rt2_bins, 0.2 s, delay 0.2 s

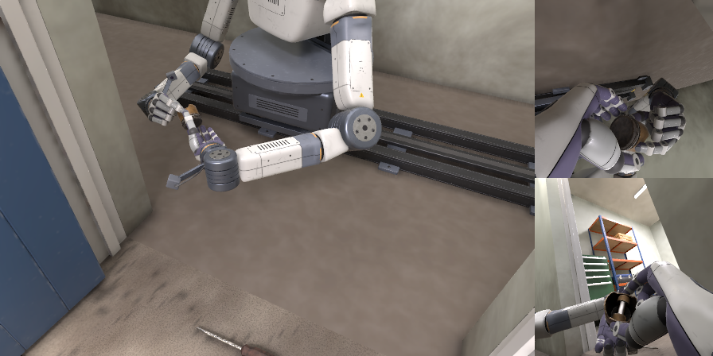R 450 114 234, -38 92 -8, 60 31 74, 20, tips 12 22 123, 16 70 125, 6 45 63, -10 43 56, -22 42 51. L 459 141 221, -10 -92 39, 24 36 90, 66, tips 15 -6 124, 21 -87 125, 4 -87 125, -13 -88 121, -28 -90 109. Base. Camera 744 891 746, -42 -61 -67, -82 57 1

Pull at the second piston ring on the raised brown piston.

0 128 128 128 128 128 128 242 127 128 128 128 128 128 128 128 128 128 128 128 128 128 128 128 128 128 128 128 128 80 128 128 128 128 128 128 128 128 128 128 128 128 128 128 128 128 128 128
